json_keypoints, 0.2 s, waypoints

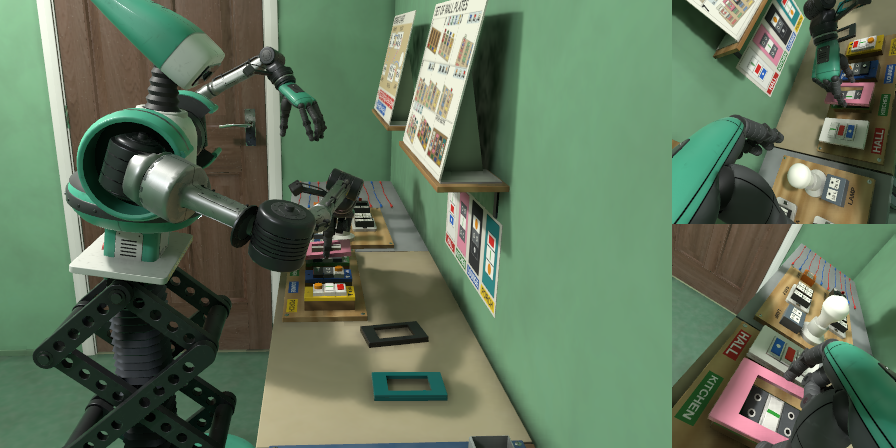R 391 107 78, -12 12 -99, 0 99 12, 45, tips 15 6 124, 15 87 125, 6 45 64, -10 42 57, -22 41 52. L 320 369 302, 2 0 -100, -71 70 -1, 96, tips 15 12 123, 21 -106 124, 4 -106 125, -13 -107 122, -28 -104 102. Base. Camera 369 -1270 546, 3 96 -29, 100 -3 0
{"right": {"points": [405.2, 92.4, 195.8, 390.9, 75.1, 73.6, 391.2, 139.3, 81.6], "thumb": [15.1, 5.9, 124.1], "index": [15.0, 86.6, 125.1], "middle": [6.4, 44.6, 64.2], "ring": [-10.3, 42.0, 57.4], "little": [-21.8, 41.4, 52.0]}, "left": {"points": [317.7, 368.6, 422.1, 278.9, 409.9, 301.5, 361.3, 328.4, 302.7], "thumb": [15.0, 12.0, 123.1], "index": [21.1, -105.7, 124.2], "middle": [4.0, -106.2, 125.3], "ring": [-12.5, -106.9, 121.5], "little": [-28.1, -104.4, 102.2]}, "base": [0.0, 0.0, 0.000]}

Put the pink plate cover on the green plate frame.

{"right": {"points": [406.3, 92.9, 185.8, 391.0, 82.3, 64.6, 391.1, 132.1, 70.6], "thumb": [15.3, 14.3, 124.1], "index": [15.0, 78.1, 125.0], "middle": [6.4, 44.7, 64.2], "ring": [-10.6, 41.5, 57.4], "little": [-21.1, 40.6, 52.5]}, "left": {"points": [317.0, 368.1, 422.8, 277.4, 409.8, 302.5, 360.8, 329.2, 303.1]}, "base": [0.1, -0.3, -0.001]}
